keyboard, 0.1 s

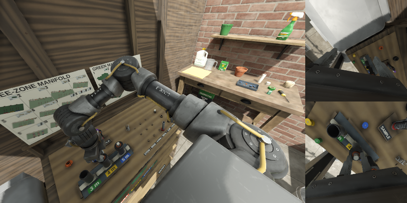R -259 535 219, 0 100 0, -29 0 96, 26. L -522 348 -21, 0 100 0, -7 0 100, 110. Base. Camera 694, 0 64 77, 100 0 0

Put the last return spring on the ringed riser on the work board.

R> r5
